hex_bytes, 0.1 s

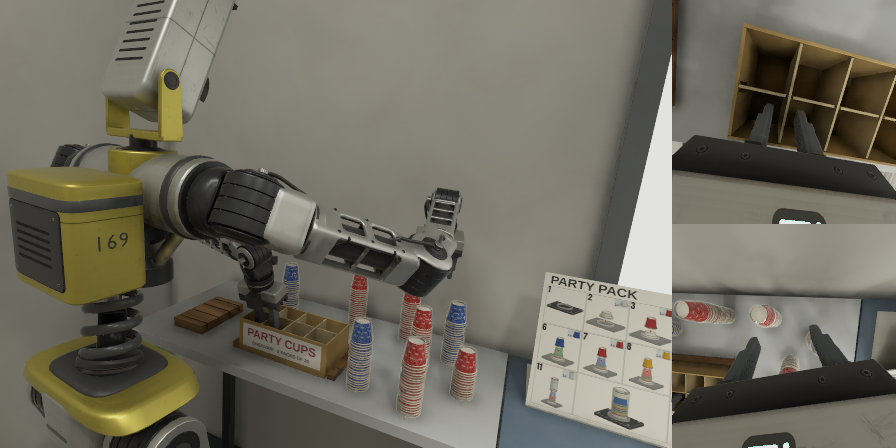R 272 332 1004, 7 92 40, 98 0 -18, 69. L -136 480 958, 14 95 28, 89 0 -45, 30. Base. Camera 555, 2 22 98, 100 -7 0

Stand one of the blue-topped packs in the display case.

8008008008008008005EC85580070E7EA80183EB97800800800
